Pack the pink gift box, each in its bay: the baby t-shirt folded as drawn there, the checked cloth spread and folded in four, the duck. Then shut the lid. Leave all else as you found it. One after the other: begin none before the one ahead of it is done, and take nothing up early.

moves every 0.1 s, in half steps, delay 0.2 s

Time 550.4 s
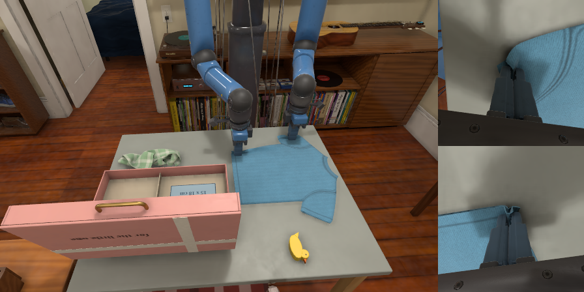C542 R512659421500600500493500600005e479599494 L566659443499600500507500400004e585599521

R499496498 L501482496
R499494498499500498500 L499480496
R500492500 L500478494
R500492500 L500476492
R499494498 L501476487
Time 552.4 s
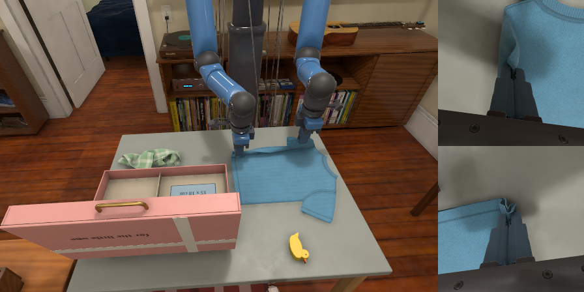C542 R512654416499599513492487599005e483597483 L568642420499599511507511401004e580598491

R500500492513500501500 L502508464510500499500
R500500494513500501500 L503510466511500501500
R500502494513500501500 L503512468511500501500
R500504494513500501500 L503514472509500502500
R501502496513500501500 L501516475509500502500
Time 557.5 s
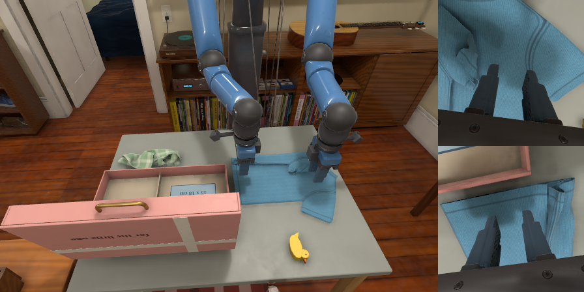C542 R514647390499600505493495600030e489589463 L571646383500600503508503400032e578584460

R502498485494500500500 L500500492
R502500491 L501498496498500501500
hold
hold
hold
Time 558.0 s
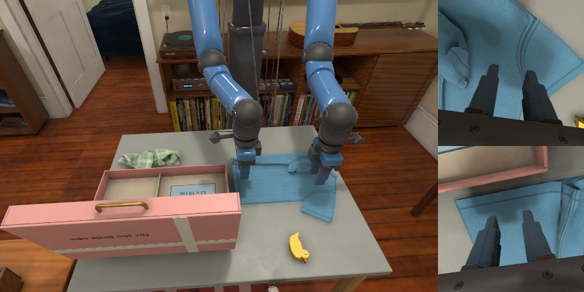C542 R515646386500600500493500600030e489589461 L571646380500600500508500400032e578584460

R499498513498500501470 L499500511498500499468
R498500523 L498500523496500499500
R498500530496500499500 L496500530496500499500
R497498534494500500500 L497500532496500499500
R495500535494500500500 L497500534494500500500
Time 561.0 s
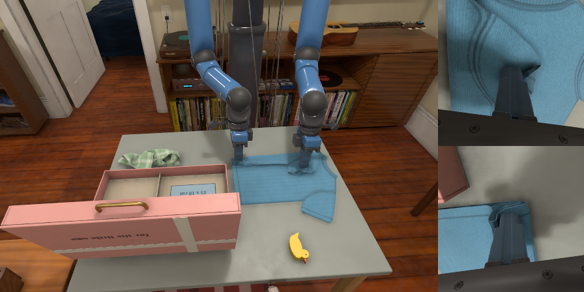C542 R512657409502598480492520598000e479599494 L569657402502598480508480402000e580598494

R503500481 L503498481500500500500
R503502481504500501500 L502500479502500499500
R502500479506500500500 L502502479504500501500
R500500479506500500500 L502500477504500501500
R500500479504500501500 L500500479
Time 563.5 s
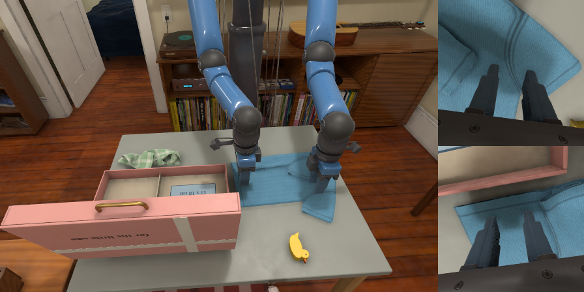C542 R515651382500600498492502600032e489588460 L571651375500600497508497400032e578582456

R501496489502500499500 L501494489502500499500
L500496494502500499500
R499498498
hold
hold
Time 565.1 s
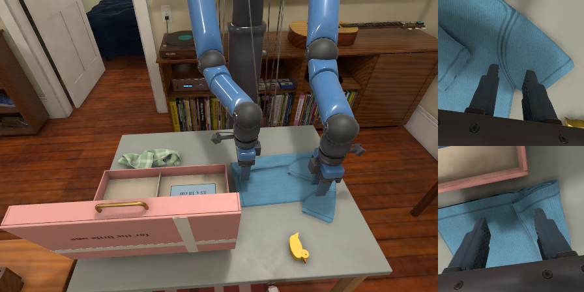C542 R515652392500600503493496600056e489591466 L571650373500600500508500400032e578577451

R500522508
R501516504
hold
hold
hold
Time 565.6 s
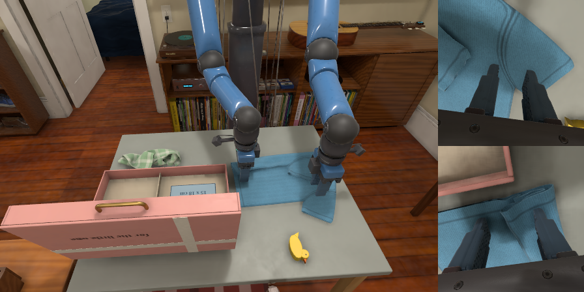C542 R515657395500600504493496600056e488592468 L571650373500600500508500400032e578577451

hold
R498500501
R498502501
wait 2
R501502502
hold
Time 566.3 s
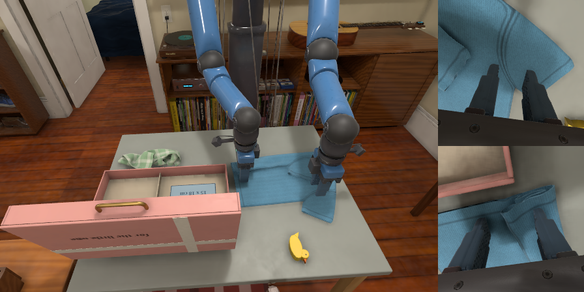C542 R515658395500600504493496600056e488592468 L571650372500600500508500400032e578577451

R500502500
R500502500
R500504500
hold
R501502502
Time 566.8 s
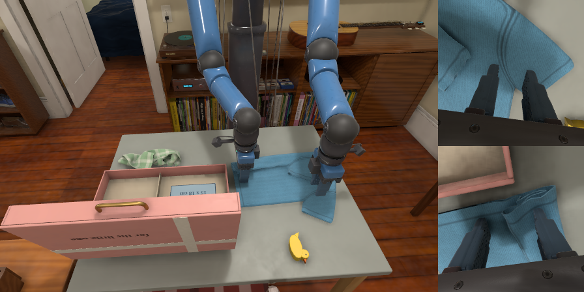C542 R515658395500600504493496600056e488592468 L571650373500600500508500400032e578577451

R501500502500500500504
R501494502
R499496504500500500508
R500500506
R500502506500500500511
R499502504
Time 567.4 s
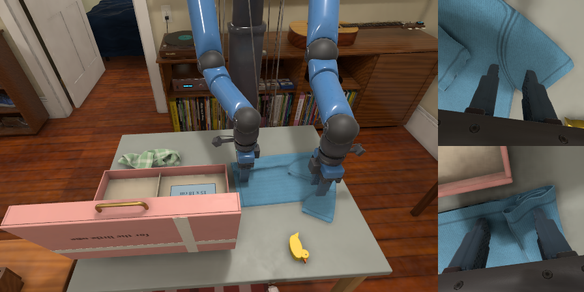C542 R515658396500600504493496600057e488592468 L571650372500600500508500400032e578577451

R499504504500500500504
R499504504
R499504504500500500504
R500504506
R500502506502500499504
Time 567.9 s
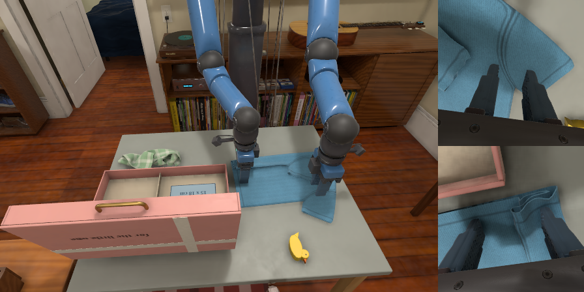C542 R515659397500600503493497600072e488593470 L571650373500600500508500400032e578577451

R500502506
R500504506502500499504
R500504506
R498504507501500502504
R498502509
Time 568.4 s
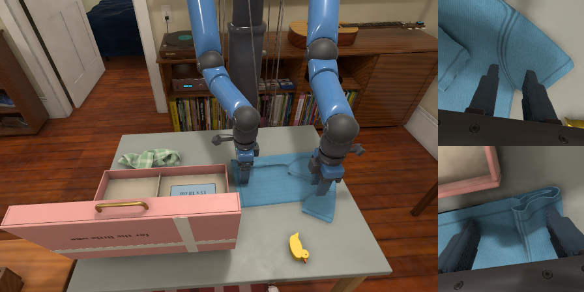C542 R515659398500600503493497600084e487593471 L571650373500600500508500400032e578577451

hold
R499504502502500499500
hold
hold
hold
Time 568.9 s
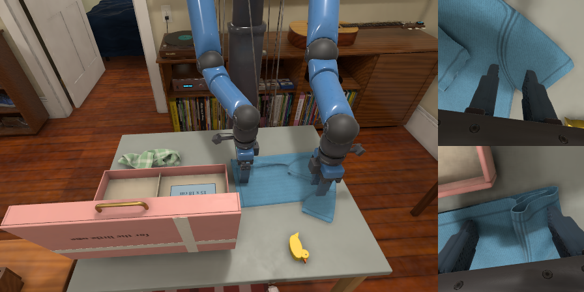C542 R515659399500600503493497600088e487594472 L571650373500600500508500400032e578577451

R500486500500500500500
R499472498498500501493
R500470492496500499500
R500478485498500499479
R500486469
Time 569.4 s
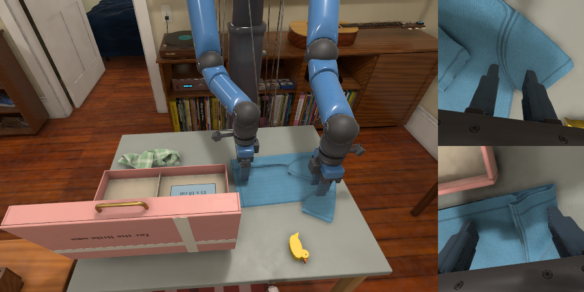C542 R515655399500600502493498600088e487594472 L571650372500600500508500400032e578577451

R501490452500498500467
R503494445
R504496447500500500487
R502498449
R502500454498500501492
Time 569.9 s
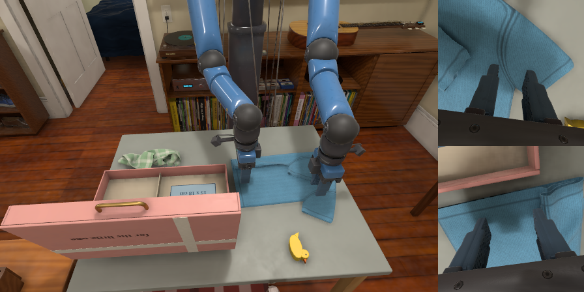C542 R515652388500600501492499600048e489590464 L571650372500600500508500400032e578577451

R503500458
R503502460500500500493
R504504462
R503504468
R501502481
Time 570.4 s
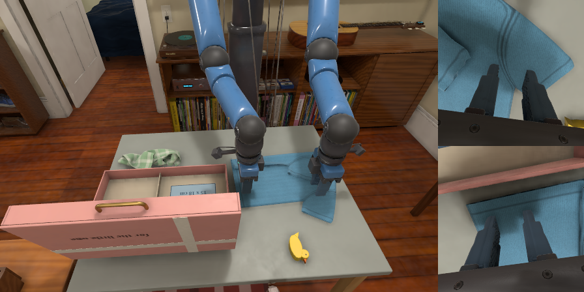C542 R516653375500600501492499600032e492582451 L571650373500600500508500400032e578577451

R500498494
hold
hold
hold
hold
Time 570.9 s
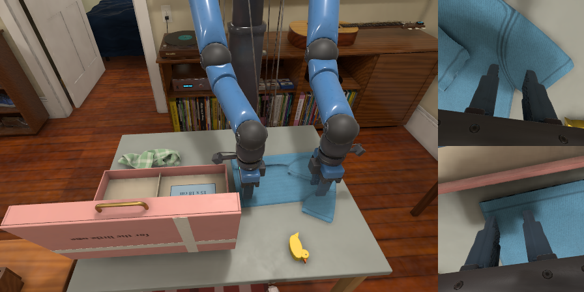C542 R516653372500600501492499600032e493578446 L571650373500600500508500400032e578577451

hold
L500498500
Re499516504 Le501514502
Re498528507 Le501526504
R500498500e498534507 Le501530504
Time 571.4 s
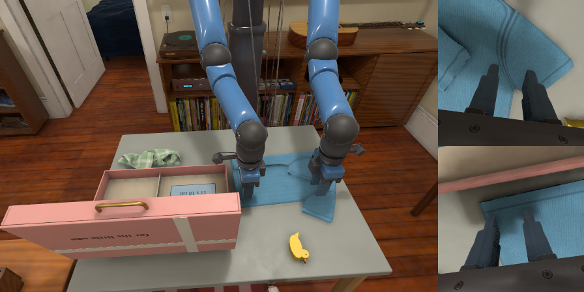C542 R516653372500600501492499600032e493578446 L571650372500600500508500400032e578577451

Re499532504 Le501530502
Re499536504 Le501536502
Re499540504 Le501538502
Re499542502 Le500540500
Re501542502 Le500540500
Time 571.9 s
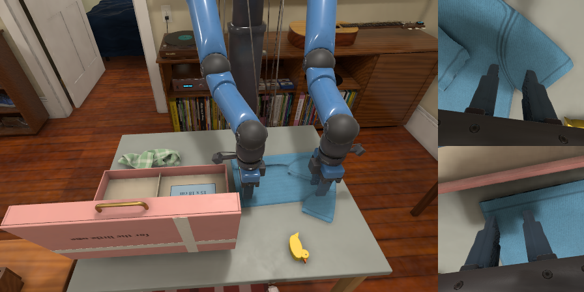C542 R516653372500600501492499600032e493587448 L571650372500600500508500400032e578586452

Re500542500 L500498500e499540498
Re502542499 Le501538496
Re501538498 Le501536496
Re501536498 Le501534496
Re501532498 Le501530496
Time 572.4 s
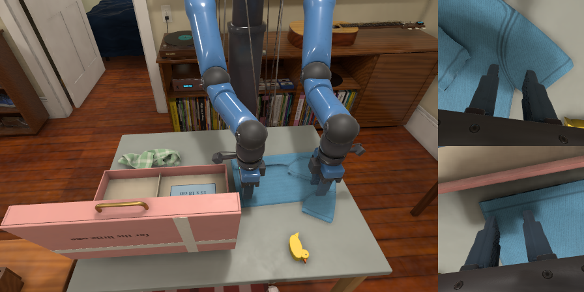C542 R516653372500600501492499600032e493598448 L571650372500600500508500400032e578597452

R500500500e501528498 Le501526496
Re501522498 L500500500e501522496
Re501518498 Le499516496
hold
Re500508500 Le499506498
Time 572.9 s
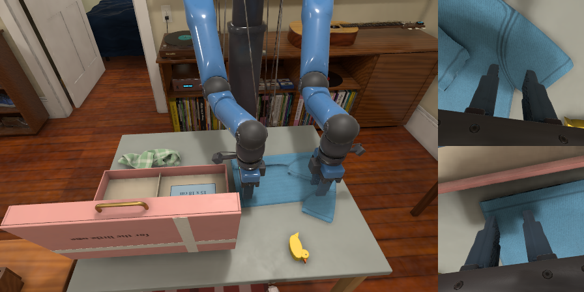C542 R516653372500600501492499600032e493607447 L571650372500600500508500400032e578605451

hold
R501502502
L500500500
hold
hold
R499502498 L501502489
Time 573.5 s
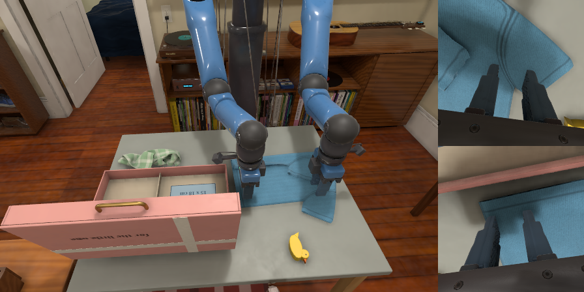C542 R517653372500600501492499600032e493608447 L571650372500600500508500400032e577607451

R499504496 L504506478
R500506494498502501500 L506508471
R500508492 L505510467
R502508493 L503512468
R500506494 L503512468500502500500
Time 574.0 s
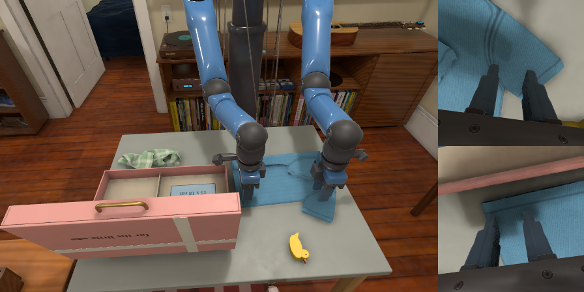C542 R517654371500600500493500600032e493608446 L572651367500600500508500400032e578604447

R500506494 L504514470
R500508492 L502516470
R500506494 L501516473
R501506496498500501500 L502514479
L501508489
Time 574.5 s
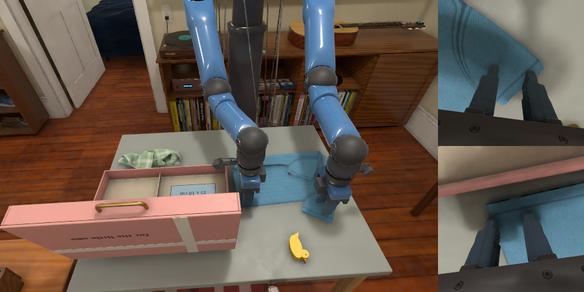C542 R517656369500600500493500600032e493607445 L573655359500600500507500400032e578595439

R500500500
hold
hold
L500500500
hold
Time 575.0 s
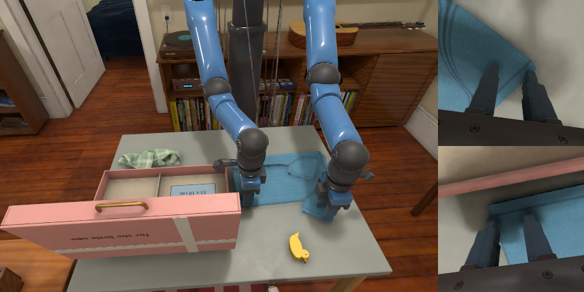C542 R517657368500600499493501600032e493607445 L573657357500600500507500400032e578591436

R500502500 L500500500
R500504500 L500502500
R500504500
R501504502 L501502502
R501506502 L501504502
R500506500
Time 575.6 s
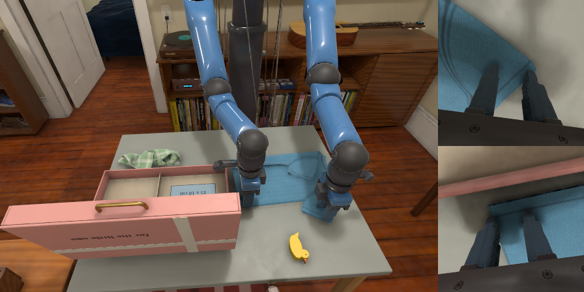C542 R517658368500600499493501600032e493607445 L573657356500600500507500400032e578590436

R500506500 L500502500
R500504500
L500502500
R498504501 L500504500
hold
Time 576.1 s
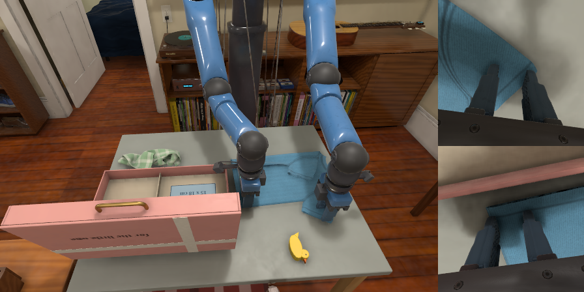C542 R517659368500600499493500600032e493607445 L573658357500600500507500400032e578590436

hold
R500506500 L500502500
L500504500
L500504500
L500504500
hold
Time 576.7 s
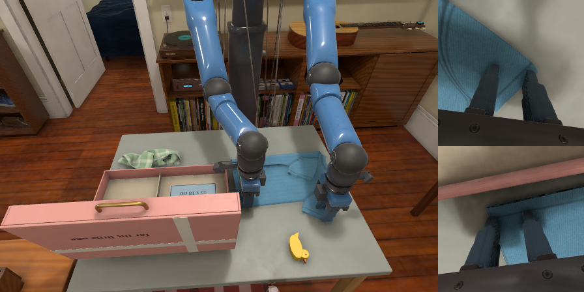C542 R517659368500600499493501600032e493607445 L573659357500600500507500400032e578590436

L500504500
R499506502500500500496 L500506500500500500496
L499506502
R499506504500500500491 L499506504502500499490
R499506504 L499506504
R499508504500500500496 L500506506501500502490
R500508506 L500506508
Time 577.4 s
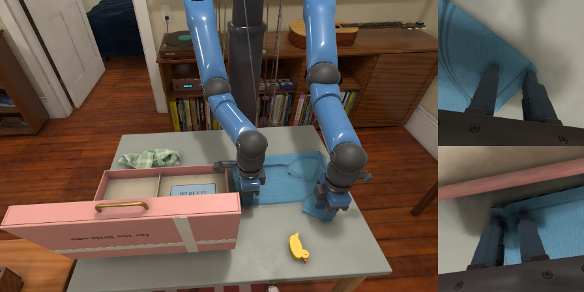C542 R517659369500600499493501600022e493607445 L573659357500600500507500400032e578591436

R500506506500500500495 L500506506
R500506506 L500506506502500499500
R499508504502500499496 L500506506502500499490
R500508506 L500508506502500499490
R500508506501500502497 L500508506502500499490
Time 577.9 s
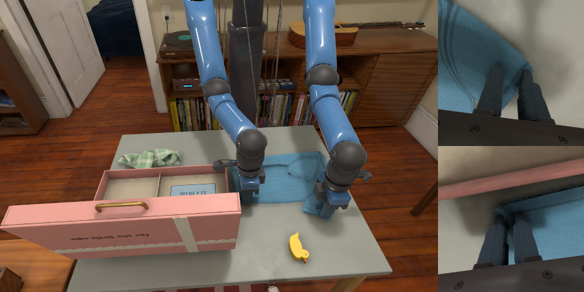C542 R517659370500600499493501600010e493608446 L573659358500600500507500400022e578593438

R500508506 L498506507
R500508506 L498506509
R498508507 L500508506500500500494
R498508507502500499500 L500508506500500500494
L499508504502500499494
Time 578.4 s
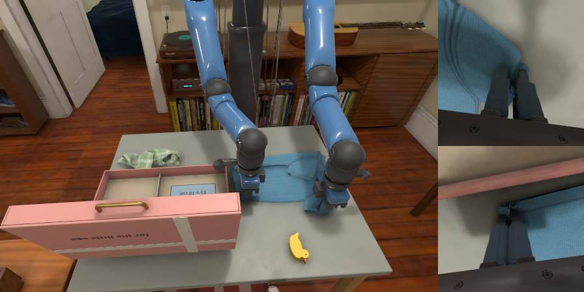C542 R517659371500600499493501600005e493609447 L573659359500600500507500400012e578594439

L501508502502500499495
L501508502
L501506502
hold
hold
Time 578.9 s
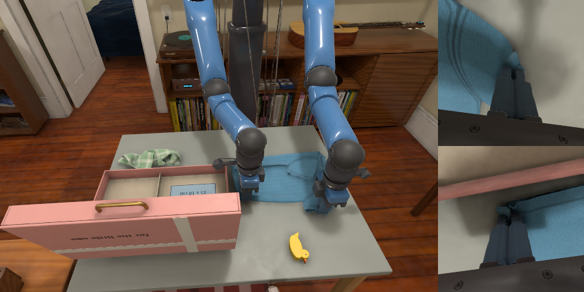C542 R517659371500600499493501600005e493609447 L573659360500600499507499400004e578595439

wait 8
R501502502 L501498502502498501500
R499500502 L501488502
R499498502 L499482502
R501494502 L500478506
R501492502 L498478509
R501490502 L499478511
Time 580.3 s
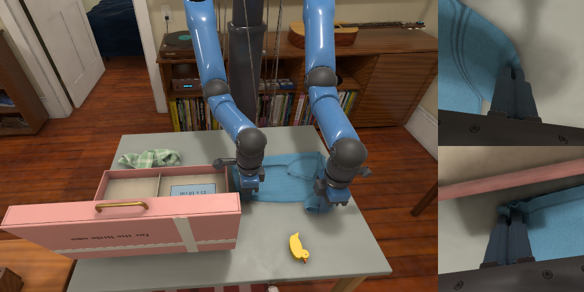C542 R516659372500600500493500600005e493609448 L573658360500600501508501400004e578595440

R499490504498500499500 L499476513498500499500
R499492504494500500500 L498476515494500500500
R499492504490500501500 L497478519489500499500
R500492506487500499500 L498478523487500499500
R500492506487500497500 L499478527487500499500
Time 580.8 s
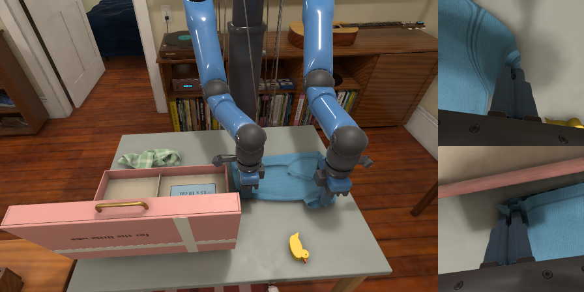C542 R516657372500600498493502600005e492611449 L572651363500600498508498400004e578600444

R500494506487500499500 L498478530487500499500
R500494506485500500500 L497482532487500497500
R500494508485500498500 L497484534487500497500
R499494511485500498500 L498486538485500500500
R498496509485500500500 L499488540485500500500
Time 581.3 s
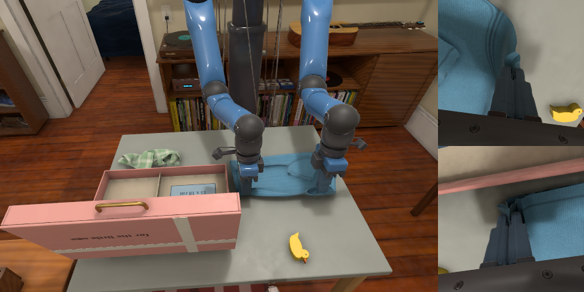C542 R516655374501599485493515599005e491616456 L572645371501599485508485401004e578611455

R500496508485500500500 L497490540487500499500
R501498510485500500500 L497494540487500497500
R499498511485500498500 L497498540485500498500
R498498509485498498500 L495500541485500500500
R498500509485498500500 L495502543485500500500
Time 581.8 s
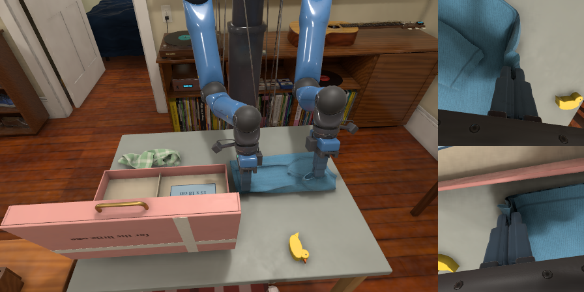C542 R516653376502596473493527596005e489621465 L571642380502596473508473404004e578620469

R501500510485500500500 L497506540485500498500
R500500508485500498500 L498510538485500498500
R498502507485500498500 L497510534485500500500
R498504509487500499500 L497512532487500499500
R500504508487500499500 L498516530487500497500
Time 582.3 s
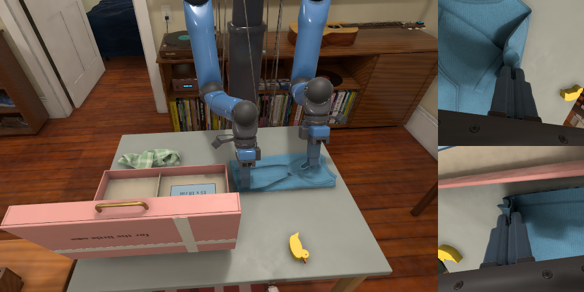C542 R516653379503591458493542590004e486625474 L570643393503591458507458409003e579627487

R500502506485500498500 L499518527487500497500
R500504506487500497500 L498518523487500499500
R499504504487500499500 L497518519487500499500
R499504502487500499500 L499518517487500499500
R499504502487500499500 L500520515487500499500
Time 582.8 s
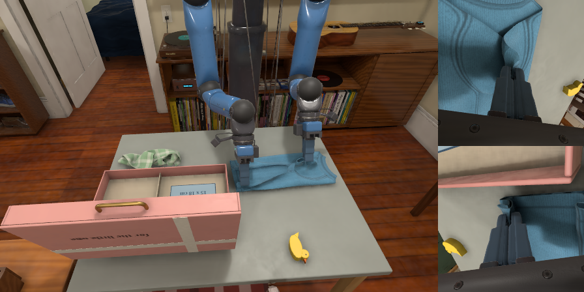C542 R516654381504585447494553584004e484627483 L570647400504585447507447415003e581629503

R501504502489500499500 L499520511487500499500
R501504502489500499500 L498518509489500499500
R501504502489500499500 L500516506492500500500
R501504502491500498500 L499516504492500500500
R500502500492500500500 L501514502491500498500
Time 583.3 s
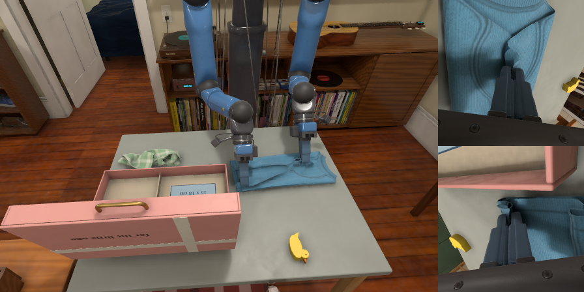C542 R516656381505578438494562578004e481629489 L569652404505578438506438422003e584630515

R500502500 L501508502
hold
hold
hold
hold
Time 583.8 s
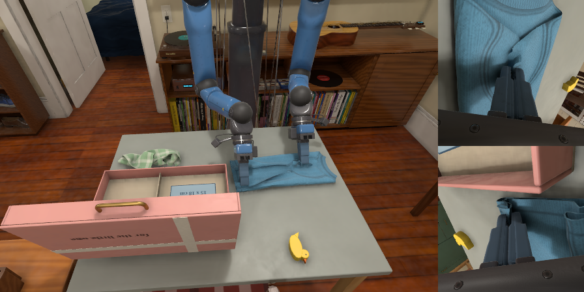C542 R516656382505575434494567574004e480629492 L569655405505575434506434425003e585629519

R499496502502500499506 L499496502500500500507
R500492506504500499516 L499492504502500501517
R500490508504500501500 L500490508504500501500
R498490509506500500517 L500490508506500500518
R499488511508500500500 L499490511509500502500
R499488513511500501518 L497488513513500501500
